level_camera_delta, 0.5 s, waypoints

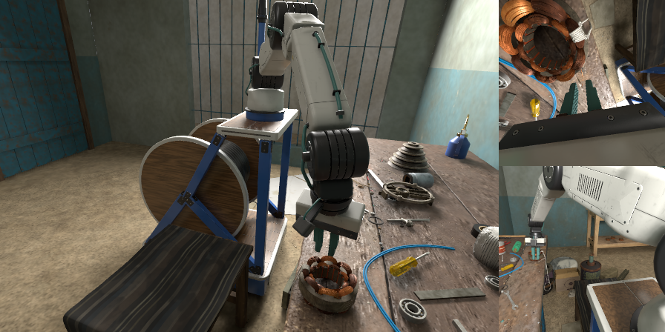R 165 350 431, 12 97 21, -86 0 51, 16. Camera 1074, 1 38 93, 100 -3 0

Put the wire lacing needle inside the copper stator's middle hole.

R498536502
